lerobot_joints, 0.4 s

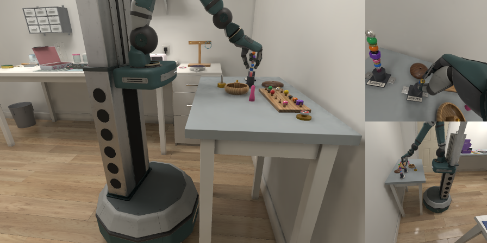R joints -14 6 137 -5 29, 496 139 891, 7 32 -94, 99 -16 2, 9, tips 15 30 124, 16 62 126, 6 44 65. Torso joints 526. Base. Camera 477 -845 1033, -27 88 -39, 96 28 -3
{"j1.pos": -13.9, "j2.pos": 6.5, "j3.pos": 136.9, "j4.pos": -5.3, "j5.pos": 29.4, "grip.pos": 9, "thumb_x.pos": 15.1, "thumb_y.pos": 29.6, "thumb_z.pos": 124.4, "index_x.pos": 15.8, "index_y.pos": 62.3, "index_z.pos": 125.6, "middle_x.pos": 6.3, "middle_y.pos": 44.3, "middle_z.pos": 64.8, "t1.pos": 526.0, "forward.pos": 0.0, "left.pos": 0.0, "turn_left.pos": 0.0}

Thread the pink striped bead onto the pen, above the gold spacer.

{"j1.pos": -13.4, "j2.pos": 6.1, "j3.pos": 137.1, "j4.pos": -5.2, "j5.pos": 29.2, "grip.pos": 13, "thumb_x.pos": 15.0, "thumb_y.pos": 27.5, "thumb_z.pos": 124.4, "index_x.pos": 14.9, "index_y.pos": 67.4, "index_z.pos": 125.5, "middle_x.pos": 6.3, "middle_y.pos": 43.2, "middle_z.pos": 73.2, "t1.pos": 526.0, "forward.pos": 0.1, "left.pos": 0.0, "turn_left.pos": 0.0}
